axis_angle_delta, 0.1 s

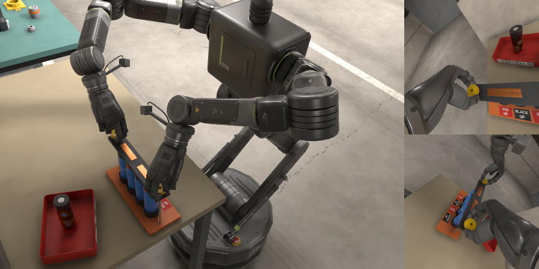R 484 -63 178, -1 -1 -100, 4 100 -1, 24, tips 16 29 124, 24 67 125, 6 68 125, -10 42 57, -22 41 52. L 492 182 177, -1 0 -100, -89 -46 0, 23, tips 16 -28 124, 24 -65 125, 6 -67 125, -10 -41 57, -22 -42 51. Base. Camera 805 651 925, -49 -52 -69, -78 62 9

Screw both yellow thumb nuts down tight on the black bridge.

right position: 0.2 0.0 0.1; rotation: 0.02 -0.01 -1.00 20.8; gripper: 0.8; thumb: 0.1 1.7 -0.5; index: -0.2 -0.8 -0.2; middle: 0.0 -0.9 -0.3; ring: -0.1 0.1 -0.1; little: 0.0 0.0 0.0
left position: 0.1 0.0 0.1; rotation: -0.02 -0.02 -1.00 20.6; gripper: 0.8; thumb: -0.1 -1.9 -0.6; index: -0.1 0.9 -0.3; middle: 0.0 0.9 -0.3; ring: -0.1 -0.1 -0.1; little: 0.1 0.1 0.0
base: 0.0 0.0 0.0
